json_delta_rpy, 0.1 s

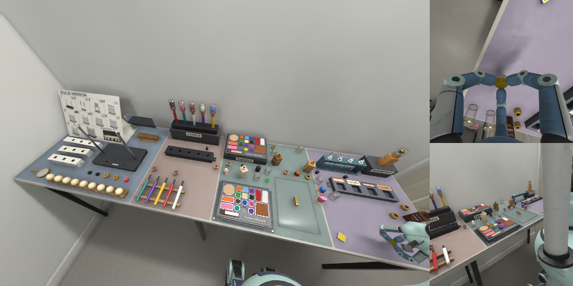R 248 -426 52, 0 0 -100, 100 -1 0, 20, tips 0 -18 133, 15 9 132, -15 9 132. Base. Camera 49 224 713, 65 12 -75, 18 -98 0

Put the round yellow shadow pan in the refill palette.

{"arm": {"position": {"x": 5.4, "y": 22.3, "z": 4.1}, "grip": 0.04}}
